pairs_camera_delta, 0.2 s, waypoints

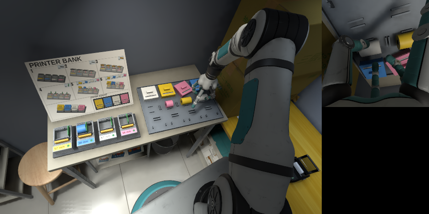R 235 -74 975, -10 54 83, -61 -69 38, 51, tips 0 -33 146, 113 -37 129, 20 27 146, -20 27 147, -113 -36 129. Base. Camera 815, 10 -55 -83

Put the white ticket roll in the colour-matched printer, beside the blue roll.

position x=-3 y=+10 z=+16 rotation rx=+0.0 ry=-0.7 rz=-0.2 thumb thumb_x=+0 thumb_y=+1 thumb_z=+0 index index_x=+0 index_y=+0 index_z=+0 middle middle_x=-1 middle_y=+0 middle_z=+0 ring ring_x=+0 ring_y=+0 ring_z=+0 little little_x=-1 little_y=-1 little_z=-1 | base forward=+0 left=+0 turn_left=+0.0
